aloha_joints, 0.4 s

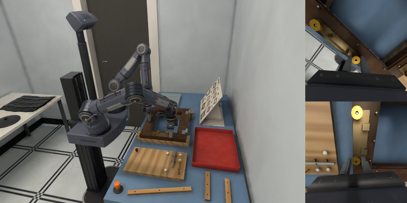R joints -7 65 22 81 -50 56 48, 519 -8 92, 0 0 -100, -11 99 0, 31. L joints 6 38 13 134 -71 30 -68, 314 167 92, 0 1 -100, 62 -78 0, 24. Torso joints 592. Base. Camera 705 -1111 907, -24 86 -45, 97 24 -5
[0.097, 0.657, 0.219, 2.339, -1.243, 0.521, -1.189, 0.22, -0.116, 1.130, 0.392, 1.406, -0.869, 0.973, 0.833, 0.29, 0.592, 0.000, 0.000, 0.000]

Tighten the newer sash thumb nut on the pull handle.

[0.182, 0.673, 0.310, 2.337, -1.293, 0.569, -1.839, 0.36, -0.214, 1.102, 0.231, 1.411, -0.713, 0.897, 1.572, 0.16, 0.593, 0.000, 0.000, 0.000]
